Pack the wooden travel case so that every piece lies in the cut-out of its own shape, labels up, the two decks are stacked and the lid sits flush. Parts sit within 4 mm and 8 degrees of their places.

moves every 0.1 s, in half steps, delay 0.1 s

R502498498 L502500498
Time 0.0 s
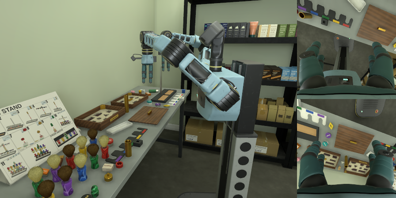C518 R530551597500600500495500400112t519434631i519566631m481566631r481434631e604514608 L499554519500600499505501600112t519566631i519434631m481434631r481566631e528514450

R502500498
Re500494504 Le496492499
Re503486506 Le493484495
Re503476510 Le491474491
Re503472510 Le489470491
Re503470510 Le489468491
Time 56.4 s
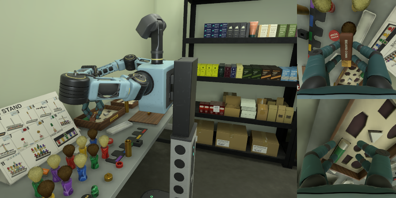C518 R401614566500600500598500519047t519468631i519531631m481531631r481469631e469541596 L429593480500600500400500500023t519519631i519480631m481480631r481519631e439538404

B501494496
B502484489
B503472480
B503461470
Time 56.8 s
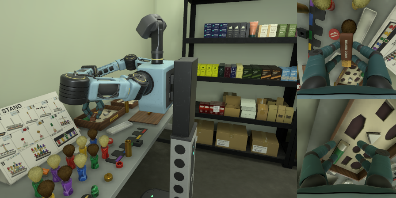C518 R402614570500600500598500518047t519468631i519531631m481531631r481469631e471541600 L429593483500600501400500502023t519519631i519480631m481480631r481519631e439538408

B503451463
B503443457
B504437453
B504433450
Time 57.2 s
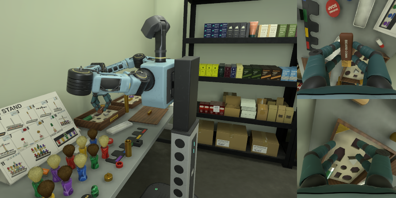C518 R418614606500600500600500506047t519468631i519531631m481531631r481469631e493540630 L435593516500600500401500513023t519519631i519480631m481480631r481519631e435538445

B504431449
B504431448
B504433449
B504437452
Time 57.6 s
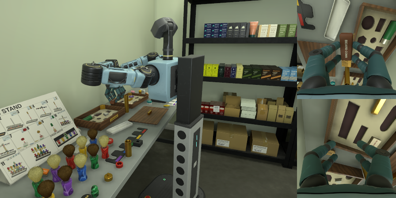C518 R440614642500600500600500494047t519468631i519531631m481531631r481469631e514540653 L446593551500600500403500526023t519519631i519480631m481480631r481519631e436538475

B504443458
B503451464
B503461471
B502472478
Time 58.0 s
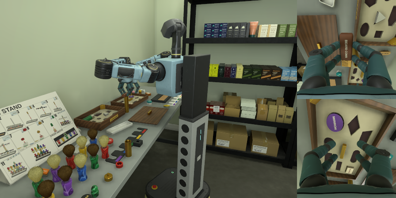C518 R469614677499600499598500480047t519468631i519531631m481531631r481469631e546540679 L463592586500600499408500539023t519519631i519480631m481480631r481519631e443538514

B502484487
hold
hold
hold
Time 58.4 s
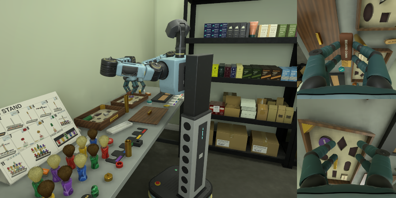C518 R477614685499600499597500477047t519468631i519531631m481531631r481469631e551541683 L467592594500600500409500542023t519519631i519480631m481480631r481519631e444538520

hold
hold
hold
hold
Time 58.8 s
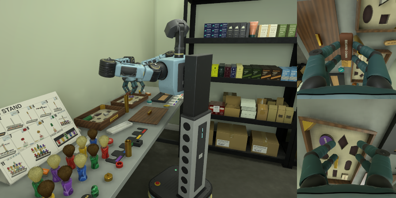C518 R475614683500600500597500477047t519468631i519531631m481531631r481469631e550541682 L466593593500600500409500542023t519519631i519480631m481480631r481519631e444538520

hold
R515484494 L492500515
R535468490 L483500538
R561442487 L467502573
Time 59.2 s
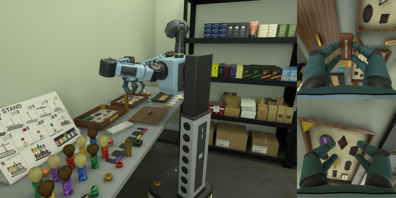C518 R476613683500600500597500477047t519468631i519531631m481531631r481469631e552539683 L465593594500600500409500542023t519519631i519480631m481480631r481519631e443538522

R584422482 L456504600
R598406480 L444506620
R606396479 L439510628e486482619
R610390480 L437524631e492488620
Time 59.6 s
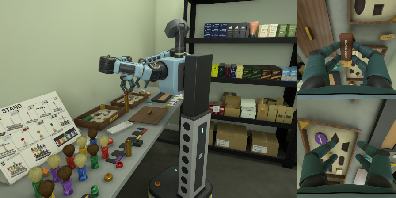C518 R488602681499600500597501477047t519468631i519531631m481531631r481469631e566530689 L458594609501600499409501542023t519519631i519480631m481480631r481519631e440535537

R611388482 L437540627
R611390486 L438558622
R614394492 L440570618
R623418499 L444576616
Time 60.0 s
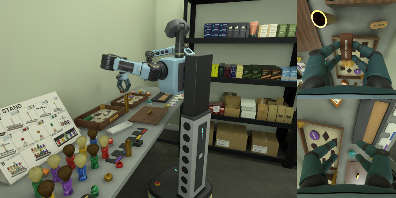C518 R503587679498600500597502477047t519468631i519531631m481531631r481469631e579524691 L449598626501600499409502542023t519519631i519480631m481480631r481519631e440534551

R634446506 L445580611
R643472515e634522496 L455586594
R648490522e640542491 L465588573
R647512532e639558483 L479582545
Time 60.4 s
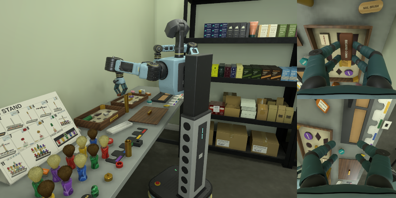C518 R525576680498600500597502477047t519468631i519531631m481531631r481469631e604525691 L440612645502600498409502542023t519519631i519480631m481480631r481519631e443543572

R642532539 L489568522
R633556546 L495546507
R623572553 L498524500
R614582561 L500510498502500502500
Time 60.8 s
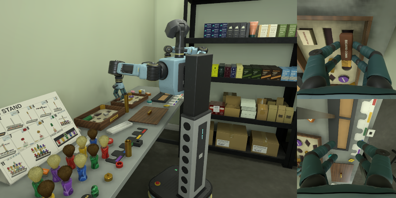C518 R546581687498600500597502477047t519468631i519531631m481531631r481469631e625538687 L438623649501600499409501542023t519519631i519480631m481480631r481519631e445548576

R609586567 L500502498
R604586574
R602586580
R597586587
